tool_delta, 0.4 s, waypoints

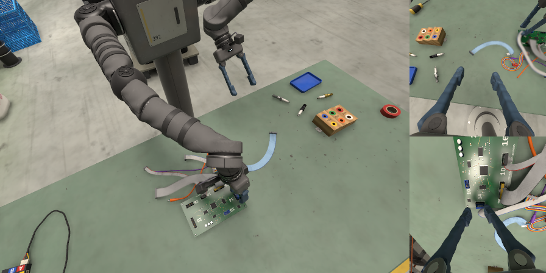R 58 642 201, 19 98 -6, -54 15 83, 32. L 103 525 578, 39 75 -54, -88 13 -45, 70. Camera 692, -7 83 56, 100 9 0

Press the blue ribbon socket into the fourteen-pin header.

R498501505500500500468 L500500500
